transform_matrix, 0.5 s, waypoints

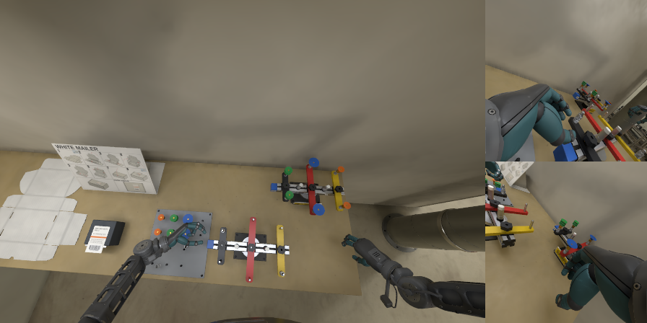R 155 -428 1053, 1 0 -100, 93 38 1, 38, tips 15 20 124, 24 73 126, 6 74 125, -10 40 66. L 236 175 998, -26 -91 -32, -96 29 -4, 27, tips 15 -26 125, 24 -68 125, 6 -68 125, -10 -40 66. Base. Camera 219 -3 1836, 40 -2 -92, -5 -100 0
right matrix: -0.376 0.927 0.011 0.155 0.927 0.376 0.002 -0.428 -0.003 0.011 -1.000 1.053; gripper: 0.038; thumb: 0.015 0.020 0.124; index: 0.024 0.073 0.126; middle: 0.006 0.074 0.125; ring: -0.010 0.040 0.066
left matrix: -0.129 -0.957 -0.260 0.236 -0.293 0.287 -0.912 0.175 0.947 -0.042 -0.318 0.998; gripper: 0.027; thumb: 0.015 -0.026 0.125; index: 0.024 -0.068 0.125; middle: 0.006 -0.068 0.125; ring: -0.010 -0.040 0.066
base: 0.000 0.000 0.000

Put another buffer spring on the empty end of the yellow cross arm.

right matrix: -0.375 0.927 0.012 0.156 0.927 0.375 0.001 -0.427 -0.003 0.011 -1.000 1.053; thumb: 0.015 0.021 0.124; index: 0.024 0.074 0.126
left matrix: -0.169 -0.976 -0.139 0.183 -0.774 0.219 -0.594 0.287 0.610 0.007 -0.792 0.965; index: 0.024 -0.067 0.125
